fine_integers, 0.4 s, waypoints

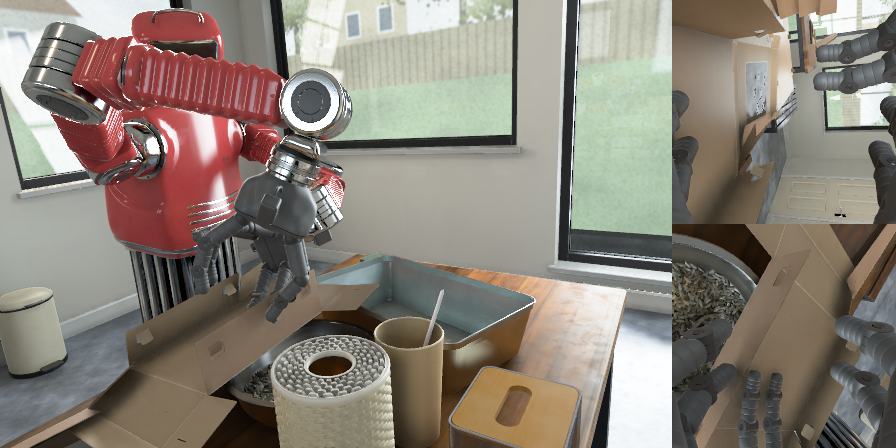R 524 -497 155, -41 -23 -88, -83 -31 46, 70, tips 18 -43 147, 18 43 147, -18 43 147, -18 -45 147. L 468 -440 143, -12 -97 -20, -19 -17 97, 126, tips 18 74 147, 18 -73 147, -18 -73 147, -18 74 147. Camera 842 -935 360, -38 89 -24, 92 38 -8
52366,-49724,15524,22248,-15146,-3038,7008,1842,-4304,14696,1842,4304,14694,-1842,4303,14694,-1842,-4455,14692,46768,-43960,14256,17503,-2569,384,12610,1842,7390,14665,1842,-7327,14671,-1842,-7326,14689,-1842,7407,14654

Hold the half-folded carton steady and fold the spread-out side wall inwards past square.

50500,-49414,14160,23145,-13972,-4594,6954,1842,-4281,14695,1842,4269,14693,-1842,4269,14693,-1842,-4055,14692,46771,-43962,14247,17498,-2575,391,12610,1842,7401,14657,1842,-7605,14580,-1842,-7404,14656,-1842,7408,14653
